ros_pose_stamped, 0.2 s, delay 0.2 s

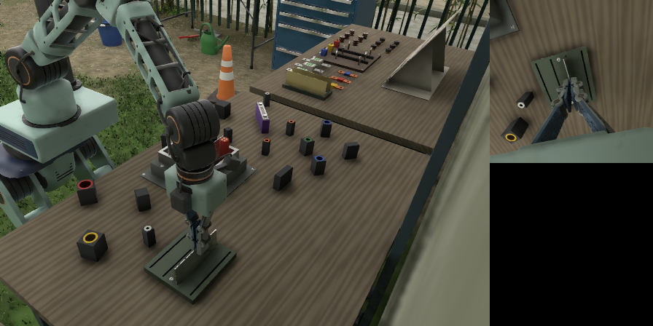R 617 -117 68, 1 1 -100, 100 -5 1, 2. Base. Camera 936 -522 660, -39 70 -60, 86 52 5
pose: {position: {x: 0.6169, y: -0.1168, z: 0.0684}, orientation: {x: 0.726, y: 0.688, z: 0.006, w: 0.001}}
gripper: {position: 0.0015}
base: {forward: 0.0000, left: 0.0000, turn_left: 0.000}

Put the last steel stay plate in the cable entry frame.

pose: {position: {x: 0.6142, y: -0.1144, z: 0.1144}, orientation: {x: 0.726, y: 0.688, z: 0.005, w: -0.001}}
gripper: {position: 0.0000}
